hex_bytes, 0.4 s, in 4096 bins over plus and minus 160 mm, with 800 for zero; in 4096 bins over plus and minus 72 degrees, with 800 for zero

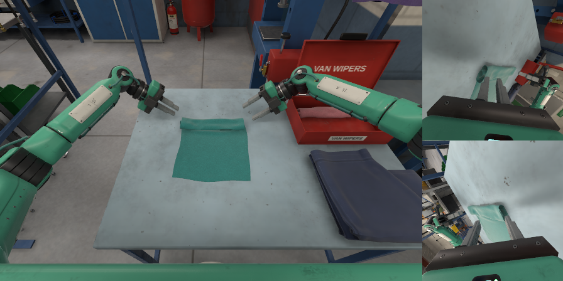R 152 508 569, -76 65 -2, 64 74 -22, 56. L -144 507 573, 76 65 0, 63 -74 22, 16. Base. Head 0 50. Camera 575, 0 77 64, 100 0 0

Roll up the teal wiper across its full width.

8D17548136688567B37D78BF89C81B9948578607D5800800800800800
